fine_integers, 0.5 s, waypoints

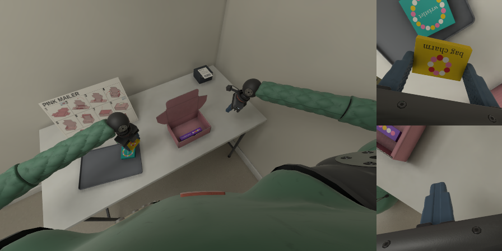R 617 -377 159, 17 30 -94, 88 -48 0, 0. L 542 191 128, 0 0 -100, 73 -69 0, 69. Base. Camera 128 -18 881, 51 -12 -85, -23 -97 0
61672,-37703,15917,-25268,-14927,-4465,0,54187,19119,12783,-28813,-12424,-24,6910,0,0,0

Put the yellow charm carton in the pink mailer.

61661,-37705,15909,-25267,-14926,-4467,0,56191,-577,12459,-30278,-8346,-93,6702,3,-1,-2
